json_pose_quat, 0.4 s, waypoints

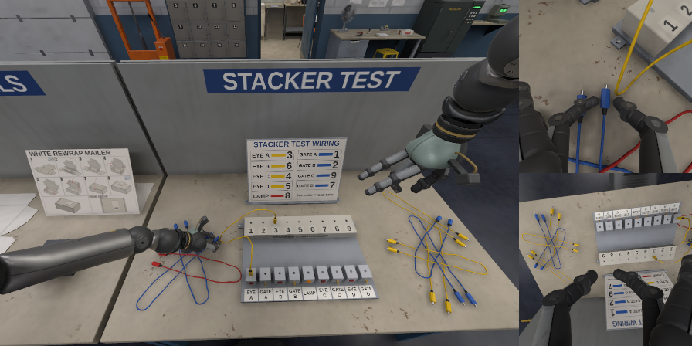R 443 -345 436, 0 0 -100, 0 100 0, 23, tips 0 -21 145, 23 103 129, 0 19 146, -23 103 129. L 521 184 20, 40 -46 -79, -72 -70 4, 21, tips 0 21 145, 23 -102 129, 0 -18 146, -23 -100 132. Base. Head 0 45. Camera 136 0 792, 70 0 -71, 0 -100 0
{"right": {"position": [0.443, -0.345, 0.436], "rotation": [0.001, 0.000, -1.000, 0.000], "gripper": 0.023, "thumb": [0.000, -0.021, 0.145], "index": [0.023, 0.103, 0.129], "middle": [0.000, 0.019, 0.146], "ring": [-0.023, 0.103, 0.129]}, "left": {"position": [0.521, 0.184, 0.020], "rotation": [0.142, 0.873, -0.364, 0.291], "gripper": 0.021, "thumb": [0.000, 0.021, 0.145], "index": [0.023, -0.102, 0.129], "middle": [0.000, -0.018, 0.146], "ring": [-0.023, -0.100, 0.132]}, "base": [0.000, 0.000, 0.000], "head": [0.000, 0.786]}

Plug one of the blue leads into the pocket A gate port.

{"right": {"position": [0.442, -0.346, 0.436], "thumb": [0.000, -0.021, 0.144], "middle": [0.000, 0.020, 0.146]}, "left": {"position": [0.519, 0.184, 0.011], "rotation": [0.140, 0.875, -0.362, 0.290], "gripper": 0.023, "index": [0.023, -0.103, 0.129], "middle": [0.000, -0.020, 0.146], "ring": [-0.023, -0.107, 0.126]}}
